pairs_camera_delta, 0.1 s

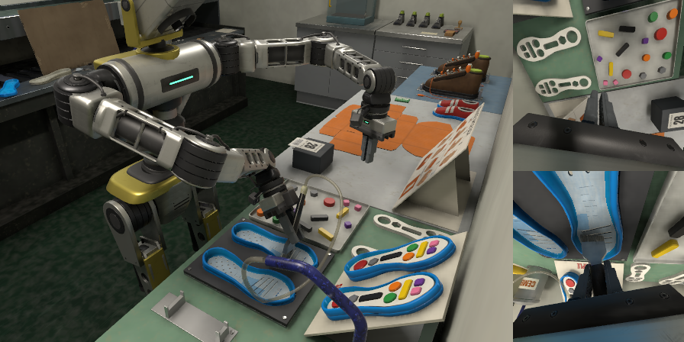R 100 165 975, 43 90 -5, 51 -19 84, 21. L 296 -37 1036, 1 87 50, -54 -42 73, 5. Base. Camera 1512, -1 -86 -51

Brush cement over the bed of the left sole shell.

R: position x=-20 y=-8 z=+21 rotation rx=+1.5 ry=-0.8 rz=+1.3 grip=-21 | L: position x=+0 y=+0 z=+0 grip=+2 | base forward=+0 left=+0 turn_left=+0.0
